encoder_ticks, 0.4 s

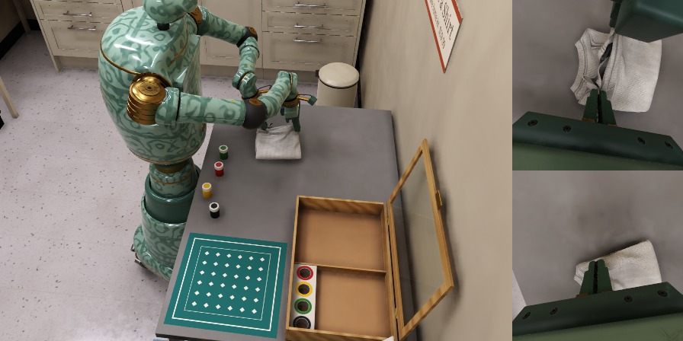R joints 79 -12 -100 62 90 -89 -73, 482 118 65, 24 0 -97, 0 -100 0, 4. L joints 54 39 -85 131 67 -111 124, 354 125 60, 34 -3 -94, 0 -100 3, 4. Torso joints 351. Base. Camera 497 -1266 1261, -9 69 -72, 99 11 -1
2946,1911,915,2758,3067,1040,1215,4,2657,2497,1080,3533,2805,782,3456,4,351,0,0,2048

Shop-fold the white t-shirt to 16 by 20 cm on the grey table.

3013,2038,932,2936,3140,1001,1256,0,2749,2376,1074,3525,2993,631,3614,2,352,0,0,2048
